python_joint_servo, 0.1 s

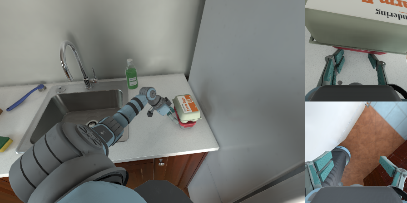R joints 68 21 46 9 -115 -16, 521 -387 217, 0 0 -100, 0 -100 0, 120. L joints 21 33 70 58 -69 -39, 501 349 36, 49 -34 -80, -44 -89 11, 68. Torso joints 488. Camera 75 60 661, 48 51 -71, 73 -68 0
right.servo_j([1.189, 0.374, 0.802, 0.150, -2.009, -0.285])
right.gripper.move(0.120)
left.servo_j([0.371, 0.571, 1.227, 1.004, -1.207, -0.679])
left.gripper.move(0.068)
torso.move(0.488)

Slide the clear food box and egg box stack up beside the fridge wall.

right.servo_j([1.191, 0.374, 0.795, 0.150, -2.006, -0.286])
left.servo_j([0.487, 0.492, 1.101, 0.925, -1.213, -0.734])
